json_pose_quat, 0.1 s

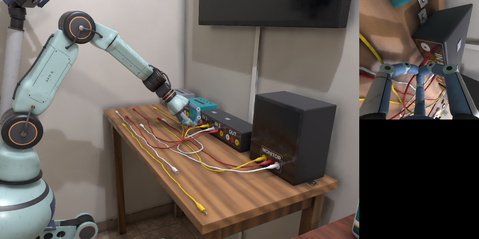R 619 -48 35, 58 -37 -73, 26 -76 59, 0, tips 0 -8 133, 5 3 130, -7 7 134. Base. Camera 45 -1046 436, 42 85 -31, 90 -44 1
{"arm": {"position": [0.619, -0.048, 0.035], "rotation": [0.266, 0.903, 0.218, 0.258], "gripper": 0.000, "thumb": [0.000, -0.008, 0.133], "index": [0.005, 0.003, 0.130], "middle": [-0.007, 0.007, 0.134]}, "base": [0.000, 0.000, 0.000]}

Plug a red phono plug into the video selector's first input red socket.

{"arm": {"position": [0.624, -0.048, 0.035], "rotation": [0.266, 0.903, 0.218, 0.259], "gripper": 0.005, "thumb": [0.000, 0.007, 0.121], "index": [-0.011, -0.006, 0.116], "middle": [0.012, -0.007, 0.114]}}
